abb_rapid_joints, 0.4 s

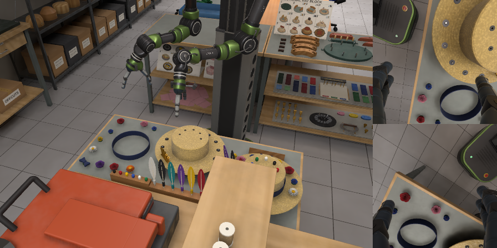R joints 11 -6 103 -20 -62 -148, 468 -334 190, 1 0 -100, -77 64 -1, 126, tips 0 -75 146, 12 74 147, -12 74 147. L joints -35 13 81 -34 -72 -121, 525 -20 191, 1 0 -100, 94 34 1, 126, tips 0 75 145, 12 -74 147, -12 -74 147. Torso joints 840. Base. Camera 1597 660 1086, -67 -40 -62, -51 86 -1
T_ROB_R: MoveAbsJ [11.4,-6.0,103.3,-20.2,-62.3,-147.6], vmax, fine, tool0;
T_ROB_R: g_MoveTo 126.1;
T_ROB_R: Set_thumb [0.0,-74.9,145.6];
T_ROB_R: Set_index [11.5,73.6,146.7];
T_ROB_R: Set_middle [-11.5,73.7,146.7];
T_ROB_L: MoveAbsJ [-34.9,12.9,81.0,-33.9,-71.7,-120.5], vmax, fine, tool0;
T_ROB_L: g_MoveTo 126.1;
T_ROB_L: Set_thumb [0.0,75.2,145.4];
T_ROB_L: Set_index [11.5,-74.1,146.5];
T_ROB_L: Set_middle [-11.5,-74.1,146.5];
Set_torso [840.5];
Set_base [0.0,0.0,0.0];

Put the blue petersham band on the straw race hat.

T_ROB_R: MoveAbsJ [11.3,-6.0,103.4,-20.3,-62.4,-147.6], vmax, fine, tool0;
T_ROB_R: Set_middle [-11.5,73.6,146.8];
Set_base [76.5,-6.2,0.1];
